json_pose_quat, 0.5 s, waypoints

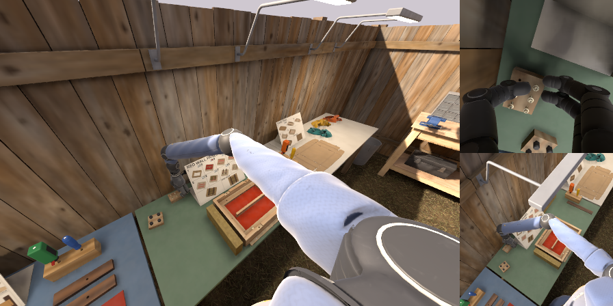R 924 -70 41, 0 0 -100, -90 -43 0, 18, tips 0 -21 158, 15 20 160, -15 20 160. Base. Camera 137 -46 927, 70 -38 -60, -47 -88 0
{"arm": {"position": [0.924, -0.070, 0.041], "rotation": [0.002, 0.847, -0.532, 0.000], "gripper": 0.018, "thumb": [0.000, -0.021, 0.158], "index": [0.015, 0.020, 0.160], "middle": [-0.015, 0.020, 0.160]}, "base": [0.000, 0.000, 0.000]}

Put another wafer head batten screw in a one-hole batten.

{"arm": {"position": [0.923, -0.070, 0.026], "rotation": [0.002, 0.847, -0.532, 0.002], "middle": [-0.015, 0.019, 0.160]}, "base": [0.000, 0.000, -0.001]}
